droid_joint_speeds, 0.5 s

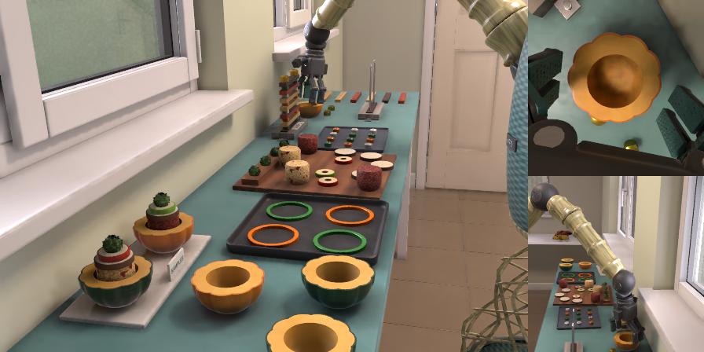R joints 143 25 -38 88 18 -48 -81, 656 -732 58, 12 7 -99, 42 -91 -1, 112. Torso joints 424. Camera 572 1181 431, 12 -94 -32, -99 -12 -4

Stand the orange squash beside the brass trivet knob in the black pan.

[-0.06, 0.04, 0.05, 0.00, 0.00, 0.07, 0.00, 0.00, 0.000]
